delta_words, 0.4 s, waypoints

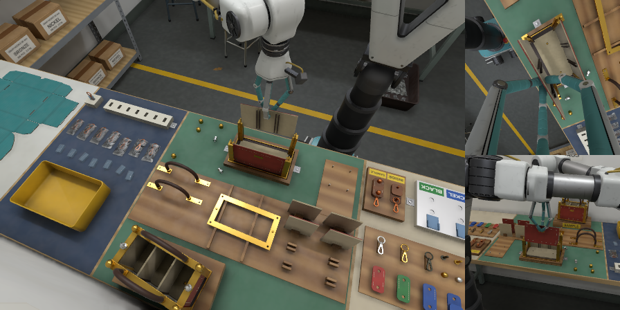R 86 557 475, 3 100 -3, -98 2 -20, 0, tips 0 -3 199, 8 6 200, -5 4 199. Base. Camera 740, -3 86 52, 100 4 0

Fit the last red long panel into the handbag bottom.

R right 4 down 7 near 1 tipaway 1 tipleft 2 open 4t500512496i485490493m513492494 B500500500
